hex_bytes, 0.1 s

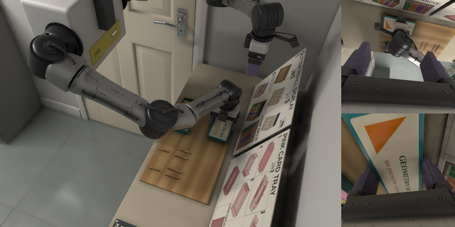R 209 1019 855, 0 100 0, 92 0 -40, 80. L 278 698 846, 0 100 0, -37 0 -93, 94. Base. Camera 1048, 0 75 66, 100 1 0

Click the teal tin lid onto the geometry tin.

7E57867967FE8017F140E800800800800800800000800800800
